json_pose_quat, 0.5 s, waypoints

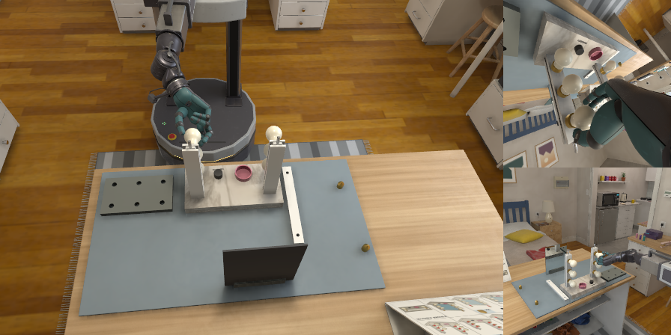R 814 49 237, 100 4 7, 2 77 -64, 50, tips 15 15 122, 23 80 123, 6 80 123, -8 31 78, -18 32 70. Base. Camera 1414 148 973, -56 6 -83, 4 100 5
{"arm": {"position": [0.814, 0.049, 0.237], "rotation": [0.694, -0.243, 0.635, -0.236], "gripper": 0.050, "thumb": [0.015, 0.015, 0.122], "index": [0.023, 0.080, 0.123], "middle": [0.006, 0.080, 0.123], "ring": [-0.008, 0.031, 0.078], "little": [-0.018, 0.032, 0.070]}, "base": [0.000, 0.000, 0.000]}

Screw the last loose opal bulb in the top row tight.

{"arm": {"position": [0.812, 0.050, 0.237], "rotation": [0.693, -0.232, 0.636, -0.247], "gripper": 0.041, "thumb": [0.015, 0.014, 0.122], "index": [0.023, 0.070, 0.123], "middle": [0.006, 0.069, 0.123], "little": [-0.018, 0.033, 0.070]}}
